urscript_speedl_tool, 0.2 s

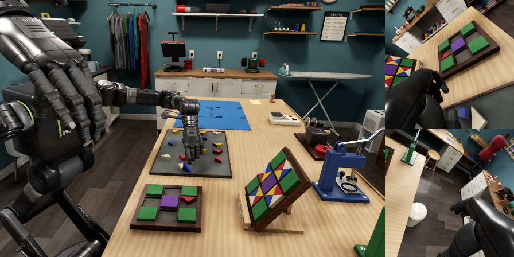R -175 122 336, 0 100 0, 91 0 -42, 96, tips 15 -12 123, 21 106 124, 4 106 125, -13 107 122, -28 104 102. L -8 482 871, 1 100 -5, -13 5 99, 20, tips 17 -22 107, 17 -71 108, 6 -44 74, -10 -41 66, -21 -39 59. Camera 540, 1 36 93, 100 -2 0

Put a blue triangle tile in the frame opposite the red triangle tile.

speedl(in_tool([0.004, -0.001, -0.001, 0.00, 0.00, 0.00]), a=5) # right
rq_move(0) # right
set_thumb([0.000, 0.000, 0.000]) # right
set_index([0.000, 0.000, 0.000]) # right
set_middle([0.000, 0.000, 0.000]) # right
set_ring([0.000, 0.000, 0.000]) # right
set_little([0.000, 0.000, 0.000]) # right
speedl(in_tool([-0.012, 0.102, 0.066, 0.02, -0.02, -0.12]), a=5) # left
rq_move(202) # left
set_thumb([0.000, 0.000, 0.000]) # left
set_index([0.000, 0.000, 0.000]) # left
set_middle([0.000, 0.000, 0.000]) # left
set_ring([0.000, 0.000, 0.000]) # left
set_little([0.000, 0.000, 0.000]) # left
